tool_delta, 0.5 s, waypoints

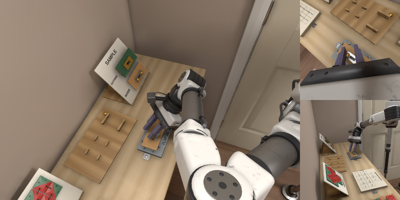R -43 656 340, -59 75 -28, -43 0 90, 25. Camera 715, -5 81 58, 100 6 0

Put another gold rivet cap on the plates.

R548591534458495551500
